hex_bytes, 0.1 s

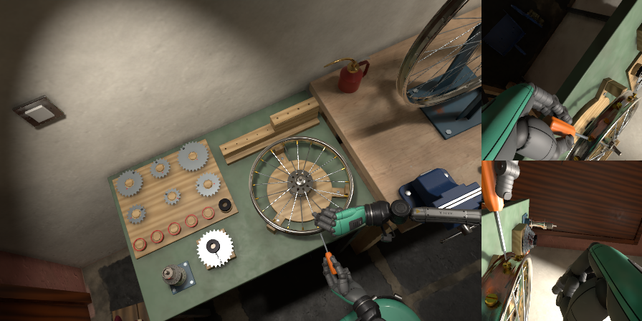R 102 1034 265, -76 42 50, -64 -31 -71, 0, tips 21 44 80, 18 46 124, 6 44 75, -10 40 66, -23 39 60. L 143 1127 146, -29 -19 94, 38 -92 -7, 11, tips 15 -32 124, 24 -58 125, 6 -58 125, -10 -43 56, -22 -41 51. Base. Camera 1181, -10 91 39, 99 11 0

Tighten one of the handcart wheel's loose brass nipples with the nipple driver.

800800800800800800FFF8008008008008008008008008008008008008008008008008008008057FB591FFF800800800800800800800800800800800800800800800800800800
